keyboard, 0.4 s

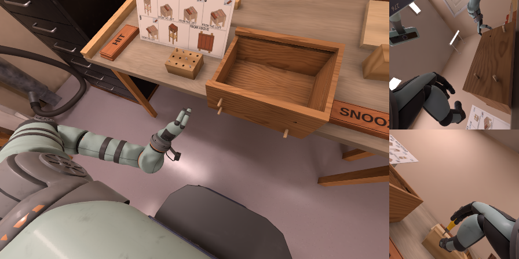R 430 312 179, 13 71 70, 14 -71 69, 43, tips 13 12 105, 18 67 106, 4 67 105. L -77 389 237, 45 5 89, -48 86 20, 10, tips 14 -23 91, 14 -55 92, 5 -36 62. Base. Head 27 50. Camera 1181, -13 91 40, 99 15 0

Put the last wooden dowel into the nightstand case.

L> a42 r15 w80 k13 q2 j6 x1
